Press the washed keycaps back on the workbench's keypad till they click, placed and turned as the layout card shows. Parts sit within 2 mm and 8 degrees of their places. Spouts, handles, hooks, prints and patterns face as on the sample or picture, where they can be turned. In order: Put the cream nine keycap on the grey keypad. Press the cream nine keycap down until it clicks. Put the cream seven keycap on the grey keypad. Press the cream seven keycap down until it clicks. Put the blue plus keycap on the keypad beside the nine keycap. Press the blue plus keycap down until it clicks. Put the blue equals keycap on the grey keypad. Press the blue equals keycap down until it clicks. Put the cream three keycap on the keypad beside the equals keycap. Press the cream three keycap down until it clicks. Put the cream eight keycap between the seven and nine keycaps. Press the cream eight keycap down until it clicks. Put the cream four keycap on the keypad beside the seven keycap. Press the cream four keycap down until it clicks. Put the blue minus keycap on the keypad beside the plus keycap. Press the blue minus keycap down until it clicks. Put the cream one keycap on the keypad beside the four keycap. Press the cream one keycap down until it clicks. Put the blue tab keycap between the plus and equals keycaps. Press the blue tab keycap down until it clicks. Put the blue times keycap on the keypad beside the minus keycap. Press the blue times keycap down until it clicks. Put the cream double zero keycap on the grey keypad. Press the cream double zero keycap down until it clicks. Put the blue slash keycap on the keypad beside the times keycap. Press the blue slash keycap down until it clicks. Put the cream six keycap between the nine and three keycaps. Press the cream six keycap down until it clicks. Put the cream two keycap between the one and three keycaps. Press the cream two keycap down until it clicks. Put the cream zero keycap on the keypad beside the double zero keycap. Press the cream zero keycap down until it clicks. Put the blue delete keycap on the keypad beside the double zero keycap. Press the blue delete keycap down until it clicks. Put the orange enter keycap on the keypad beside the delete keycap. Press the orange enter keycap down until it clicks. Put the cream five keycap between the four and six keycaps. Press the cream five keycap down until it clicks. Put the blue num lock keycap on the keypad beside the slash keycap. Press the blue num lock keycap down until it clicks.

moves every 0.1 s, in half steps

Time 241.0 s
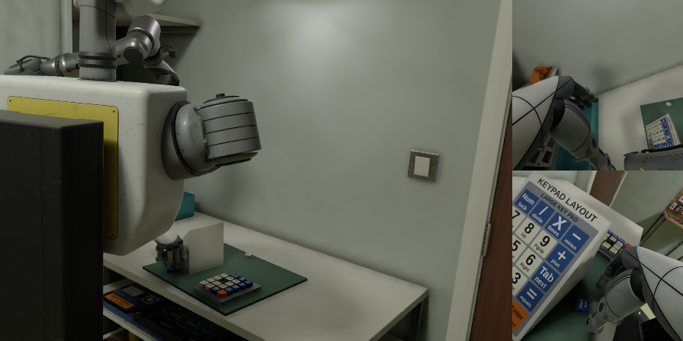C511 R446644584510598515586499449013t516530622i518571624m507547580r489544571e473550546 L436530605500600500467500405104t509510633i525388635m506387635r489387631e346514583

R494518524e474534485
R499510508504496499500
R503504503
hold
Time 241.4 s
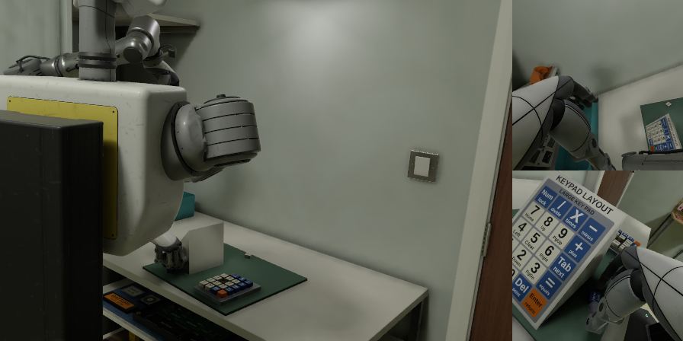C511 R445647589510598518588500453013t516530622i518571624m507547580r489544571e469554544 L436530605500600500467500405104t509510633i525388635m506387635r489387631e346514583

hold
hold
hold
R502482496500508500500
R502466496500516500500e506502500
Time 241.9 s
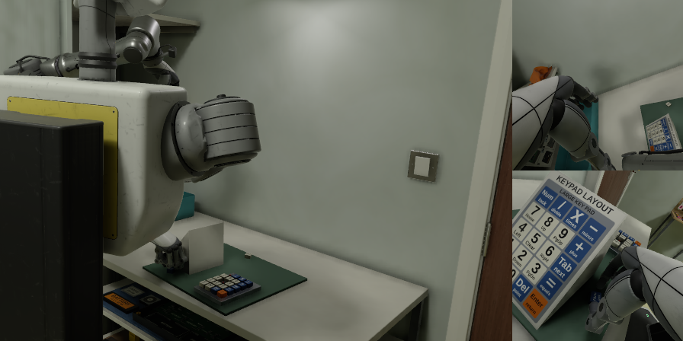C511 R445647589510598518587500452013t516530622i518571624m507547580r489544571e470553545 L436530605500600500467500406104t509510633i525388635m506387635r489387631e345514583

R503452497500530500500e510502499
R507444496500542500500
R512432495500560500500
R517420496500574500500
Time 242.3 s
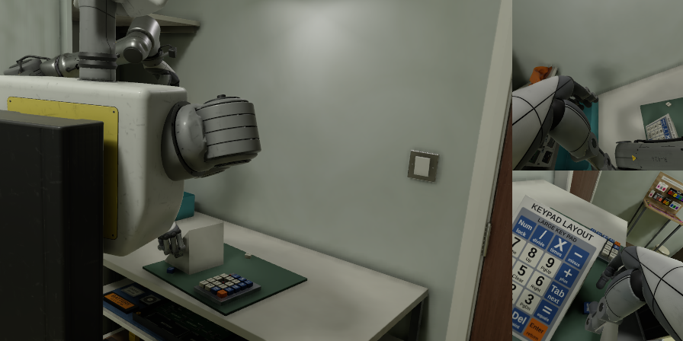C511 R446636589515598515570500429013t516530622i518571624m507547580r489544571e472552546 L436530605500600500467500406104t509510633i525388635m506387635r489387631e346514583

R524414495500586500500
R532412494500590500500e540472513
R542416493500590500500e563462515
R551418495498590501500e584464512
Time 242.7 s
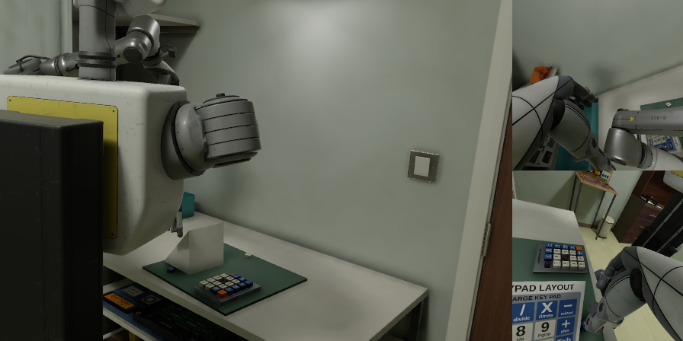C511 R452618588521598504517501401013t516530622i518571624m507547580r489544571e482545548 L436530605500600500467500406104t509510633i525388635m506387635r489387631e345514583

R560424496498592501500e605476505
R568430499498592501500
R575438504498592501500
R580446510498592501500
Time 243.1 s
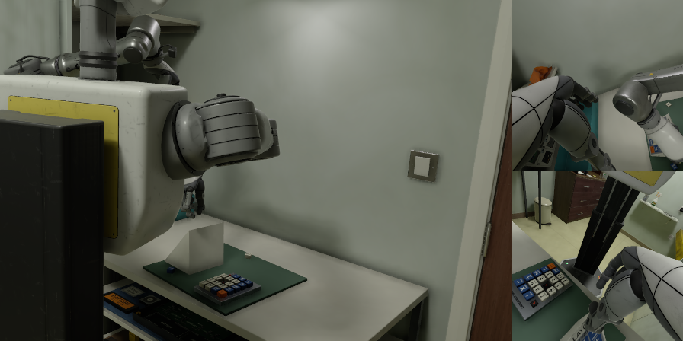C511 R464604588519598491455501411013t516530622i518571624m507547580r489544571e507540548 L436530605500600500467500406104t509510633i525388635m506387635r489387631e345514583

R585458516498592501500
R588468525498592501500
R587482536498592501500
R582494546501592502500
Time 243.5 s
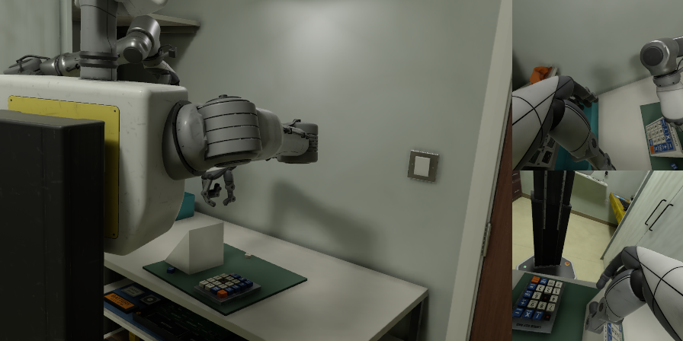C511 R481597593509598481410500456013t516530622i518571624m507547580r489544571e529540540 L436530605500600500467500406104t509510633i525388635m506387635r489387631e345514583

R575510554501590502500
R567522559500590500500
R556536562500590500500
R548546562502590499500
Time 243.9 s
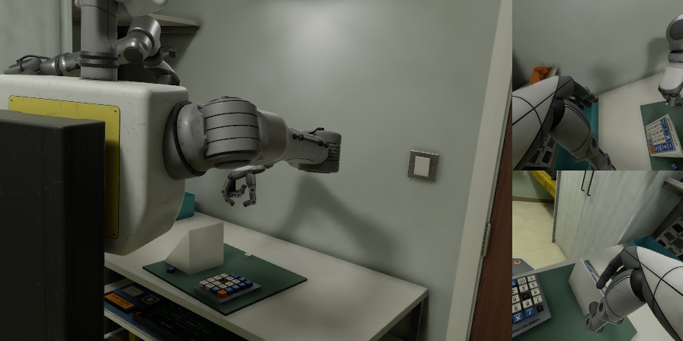C511 R493600604498598478401500511013t516530622i518571624m507547580r489544571e541544533 L436530605500600500467500406104t509510633i525388635m506387635r489387631e345514583

R541558560504590499500
R531564558504590499500
R522572550503592500500
R517574544502588499500
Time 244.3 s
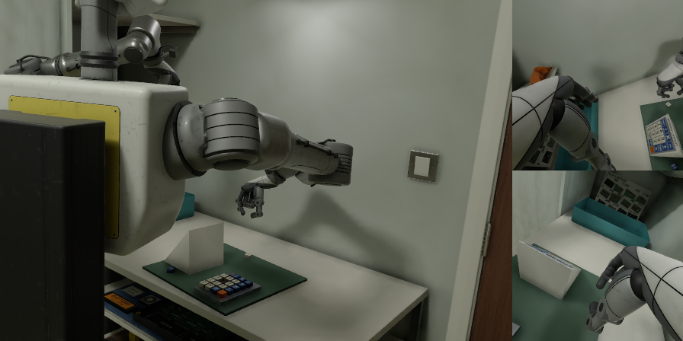C511 R501614618484597484432501574013t516530622i518571624m507547580r489544571e547550527 L436530605500600500467500406104t509510633i525388635m506387635r489387631e345514583

R511566531503574497500
R504554520504560499500
R500548513504550499500
R492544509502544499500e481454527
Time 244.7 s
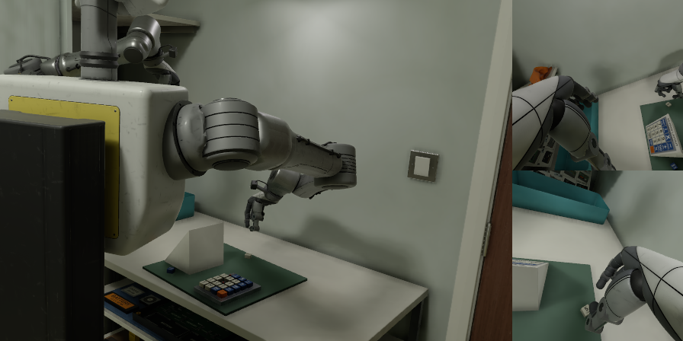C511 R503626624479598494472500596013t516530622i518571624m507547580r489544571e548550526 L436530605500600500467500406104t509510633i525388635m506387635r489387631e345514583

R494534505502534499500e467418547
R504524505502530499500e461422547
R507524502500526497500e459448535
R503526500500524497500e453466535
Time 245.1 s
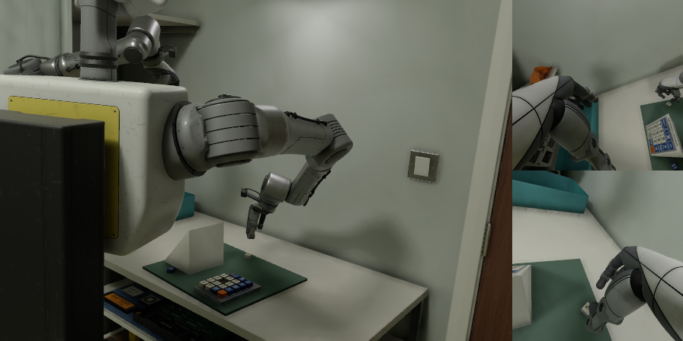C511 R503632625478598498494500600013t516530622i518571624m507547580r489544571e542535534 L436530605500600500467500405104t509510633i525388635m506387635r489387631e345514583

R503524500500524497500
R504524502502526499500
R500532500502530499500
R497544500500536500500
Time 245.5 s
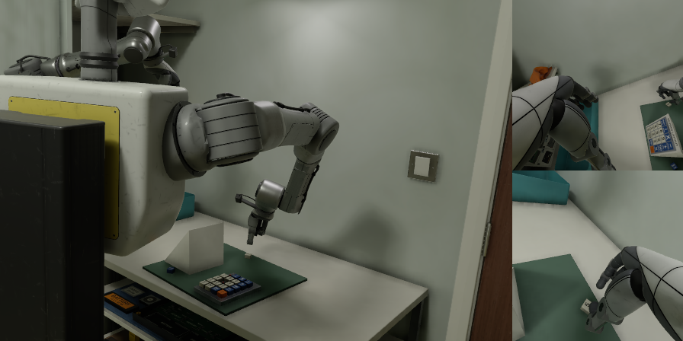C511 R503637627478598502510500599013t516530622i518571624m507547580r489544571e533530539 L436530605500600500467500406104t509510633i525388635m506387635r489387631e345514583

R497548500499538498500
R499544498500532497500
R499530496500520497500
R499514496
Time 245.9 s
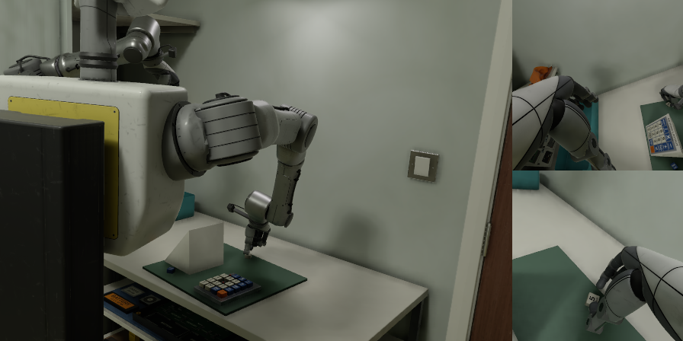C511 R504646627480598507533500594013t516530622i518571624m507547580r489544571e524532544 L436530605500600500467500406104t509510633i525388635m506387635r489387631e345514583

R499504496
hold
hold
hold
hold
